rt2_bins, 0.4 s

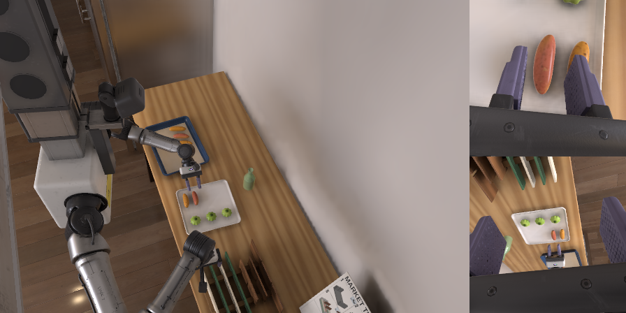R 395 -347 1278, 5 7 -100, -99 -14 -6, 94. L 399 173 937, 13 -79 -60, -99 -16 0, 39. Base. Camera 361 -870 2579, 12 59 -80, 99 -14 5

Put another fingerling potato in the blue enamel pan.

0 128 128 128 128 128 128 0 129 119 124 128 128 127 150 128 128 128
